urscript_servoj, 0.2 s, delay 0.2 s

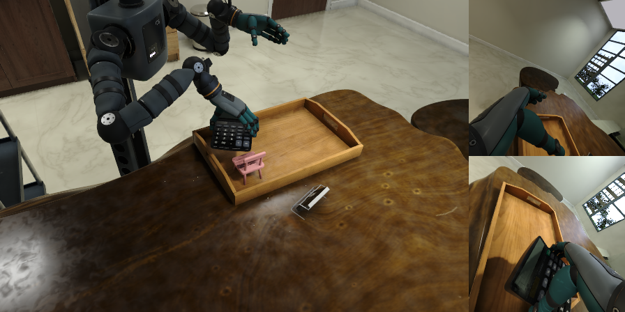R joints 59 56 -54 126 51 -86 45, 441 -171 105, 3 -9 -100, 98 22 1, 96, tips 15 -16 120, 21 113 119, 4 113 121, -12 113 118, -28 107 100. L joints 38 29 -22 142 13 -93 113, 479 102 277, 67 -67 -33, -71 -71 0, 96, tips 15 12 123, 21 -106 124, 4 -106 125, -13 -107 122, -28 -104 102. Torso joints 611. Camera 676 -915 736, -21 69 -69, 95 31 1
servoj([1.0299, 0.9774, -0.9349, 2.2010, 0.8819, -1.4972, 0.7913]) # right
rq_move(0) # right
set_thumb([0.015, -0.016, 0.120]) # right
set_index([0.021, 0.113, 0.119]) # right
set_middle([0.004, 0.113, 0.121]) # right
set_ring([-0.012, 0.113, 0.118]) # right
set_little([-0.028, 0.107, 0.100]) # right
servoj([0.6690, 0.5039, -0.3755, 2.4717, 0.2338, -1.6298, 1.9641]) # left
rq_move(0) # left
set_thumb([0.015, 0.012, 0.123]) # left
set_index([0.021, -0.106, 0.124]) # left
set_middle([0.004, -0.106, 0.125]) # left
set_ring([-0.013, -0.107, 0.122]) # left
set_little([-0.028, -0.104, 0.102]) # left
set_torso([0.611])

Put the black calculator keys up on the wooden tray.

servoj([1.1083, 0.7977, -1.0023, 1.9880, 0.9641, -1.3514, 0.4857]) # right
set_thumb([0.013, 0.000, 0.124]) # right
set_index([0.021, 0.102, 0.123]) # right
set_middle([0.004, 0.108, 0.122]) # right
set_ring([-0.012, 0.109, 0.120]) # right
servoj([0.6703, 0.5038, -0.3744, 2.4727, 0.2358, -1.6309, 1.9639]) # left
